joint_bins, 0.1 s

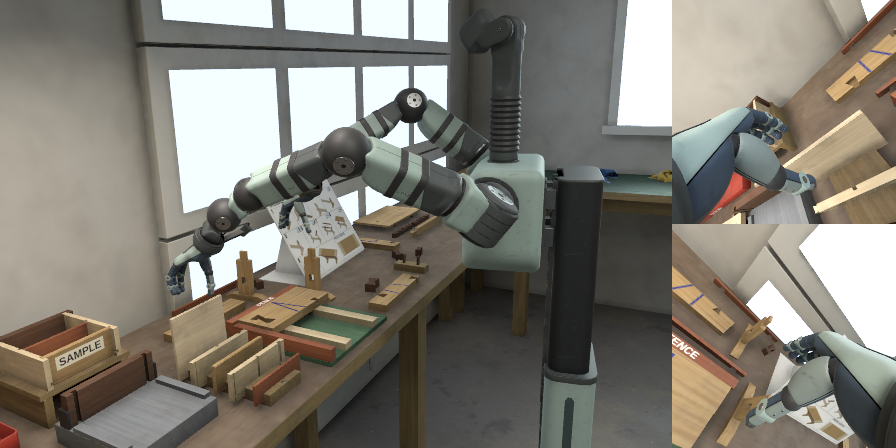R joints 134 -2 34 84 44 -12 11, 613 -91 235, 0 0 -100, 95 -30 0, 81, tips 12 -10 103, 18 88 105, 3 88 106, -11 89 102. L joints 126 24 16 70 16 -18 -31, 674 320 199, 0 0 -100, -100 2 0, 64, tips 13 -1 104, 18 -77 105, 3 -77 105, -11 -78 102. Torso joints 798. Base. Camera -20 1319 642, 33 -91 -25, -94 -33 -4

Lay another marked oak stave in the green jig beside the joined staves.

129 127 129 129 129 128 129 255 128 128 128 128 128 128 128 128 128 128 128 128 129 129 128 129 128 128 128 201 128 128 128 128 128 128 128 128 128 128 128 128 128 142 111 122
